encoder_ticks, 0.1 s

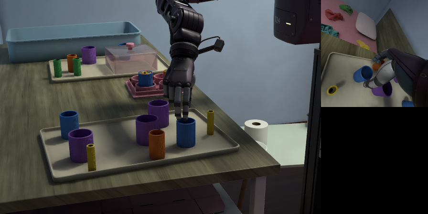R joints 85 8 -99 96 63 -49 36, 445 173 92, 0 0 -100, 46 89 0, 62, tips 12 2 105, 20 77 106, 5 77 105, -9 34 56, -18 33 50. Torso joints 633. Base. Camera 745 1162 475, -22 -91 -34, -97 24 -2
3018,2136,920,3139,2770,1494,2454,62,12,2,105,20,77,106,5,77,105,-9,34,56,-18,33,50,633,0,0,2048

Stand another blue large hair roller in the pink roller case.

3001,2136,913,3138,2748,1501,2460,54,12,6,105,20,74,106,5,72,105,-9,34,56,-18,33,50,633,0,0,2048
